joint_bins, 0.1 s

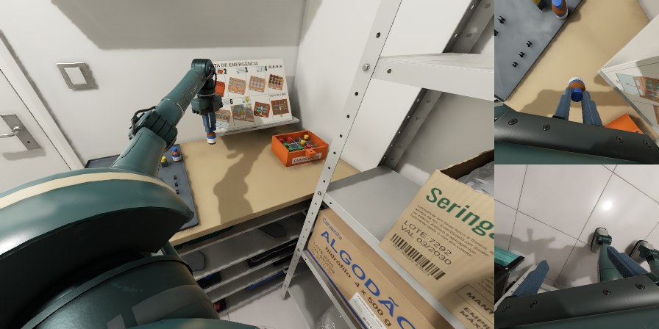R joints -58 4 8 81 -158 25 -39, -104 -301 478, -1 0 -100, -31 95 0, 110. L joints 78 62 -40 44 -124 111 -108, 452 641 1017, 1 0 -100, 99 16 1, 20. Torso joints 370. Base. Head 46 35. Camera 90 62 1315, 57 58 -58, 72 -70 0

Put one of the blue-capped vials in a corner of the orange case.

128 128 128 128 128 128 128 255 128 128 128 128 128 128 128 0 128 132 135 119 128 128
